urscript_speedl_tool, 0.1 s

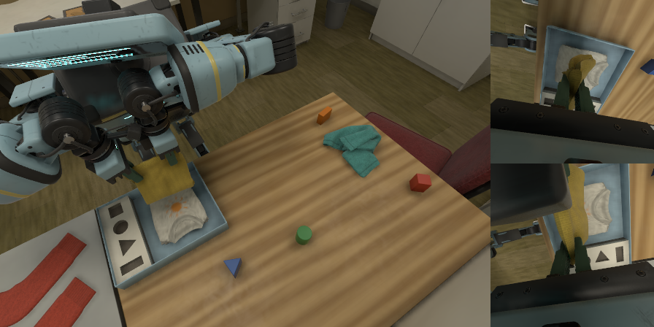R -302 499 314, 15 98 9, 50 0 -87, 10. L -222 501 363, -4 100 -1, 52 1 -85, 10. Base. Camera 1456, -5 83 56, 100 6 0

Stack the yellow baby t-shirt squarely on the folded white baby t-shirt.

speedl(in_tool([0.000, 0.000, 0.000, 0.00, 0.00, 0.00]), a=5) # right
rq_move(243) # right
speedl(in_tool([0.000, 0.000, 0.000, 0.00, 0.00, 0.00]), a=5) # left
rq_move(241) # left
set_base([0.000, -0.038, 0.01])
